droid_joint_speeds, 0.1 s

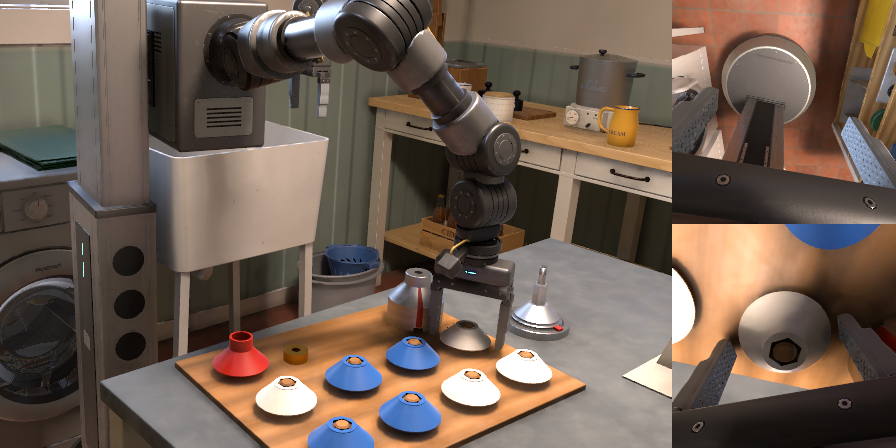R joints 13 107 -61 100 -41 9 58, 221 -691 33, 0 0 -100, -57 82 0, 91. L joints 121 -3 -89 124 -71 25 -139, 316 -17 263, 0 0 -100, 0 -100 0, 110. Torso joints 716. Base. Camera -537 -1473 536, 52 80 -30, 85 -53 6

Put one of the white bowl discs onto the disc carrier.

[0.00, 0.01, -0.03, 0.00, 0.02, 0.00, -0.01, 0.35, 0.00, 0.00, 0.00, 0.01, 0.00, 0.00, 0.00, 0.00, 0.000, 0.000, 0.000, 0.00]
